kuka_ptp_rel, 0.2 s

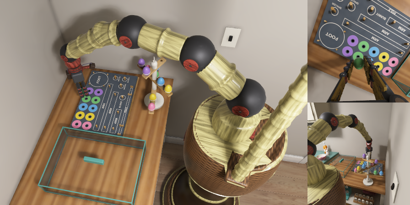R joints 5 57 22 52 0 48 -47, 785 -67 100, -1 0 -100, -66 75 1, 34. Torso joints 416. Base. Camera 147 593 1236, 19 -53 -83, -93 -35 1

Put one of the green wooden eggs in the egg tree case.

PTP_REL {A1 -0.06, A2 1.18, A3 0.02, A4 -0.72, A5 0.01, A6 -0.49, A7 0.05}
GRIP(24.0)
